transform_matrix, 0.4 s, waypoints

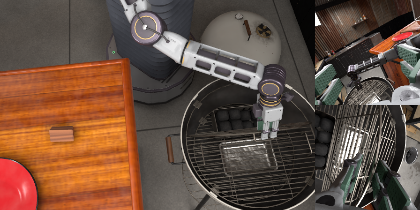R 811 -340 908, 34 -15 -93, 66 -66 35, 31. L 414 -25 1314, 33 -94 -7, -94 -31 -15, 112. Camera 749 -850 1927, -26 31 -91, 78 62 -1
right matrix: 0.669 0.661 0.340 0.811 0.733 -0.663 -0.153 -0.340 0.124 0.352 -0.928 0.908; gripper: 0.031
left matrix: -0.118 -0.938 0.327 0.414 -0.116 -0.314 -0.942 -0.025 0.986 -0.149 -0.072 1.314; gripper: 0.112

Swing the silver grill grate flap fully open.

right matrix: 0.668 0.660 0.344 0.813 0.733 -0.662 -0.156 -0.342 0.125 0.356 -0.926 0.908; gripper: 0.030
left matrix: -0.119 -0.938 0.326 0.414 -0.116 -0.313 -0.943 -0.025 0.986 -0.150 -0.071 1.314
